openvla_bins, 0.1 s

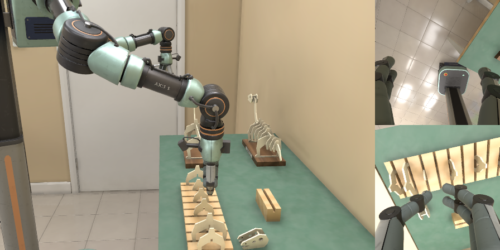R 59 159 903, 0 91 41, 7 -41 91, 15, tips 0 -17 145, 12 15 147, -12 15 146. L -108 -219 1754, -1 95 30, 48 27 -83, 126, tips 0 75 145, 12 -74 147, -12 -74 147. Base. Camera 568, 1 -95 -30

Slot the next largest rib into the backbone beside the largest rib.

128 137 117 128 120 126 32 128 128 128 128 128 128 128 128 128 128 128 128 128 128 128 255 128 128 128 128 128 128 128 128 128 128 128 128
